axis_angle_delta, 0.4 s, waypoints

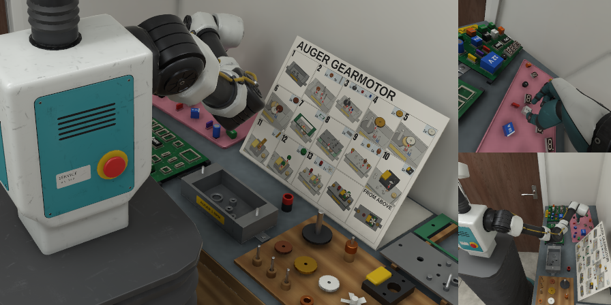R 508 -547 62, -1 1 -100, 100 8 -1, 10, tips 15 29 125, 15 65 126, 6 43 74, -10 40 66, -21 39 60. Base. Camera -884 334 1039, 66 -48 -58, -55 -83 6

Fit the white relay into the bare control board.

position: 0.6 -0.5 -1.2; rotation: -0.30 -0.17 -0.94 2.7; gripper: 1.0; thumb: 0.0 0.0 0.0; index: 0.0 0.1 0.0; middle: 0.0 0.0 -0.1; little: 0.0 0.0 0.0
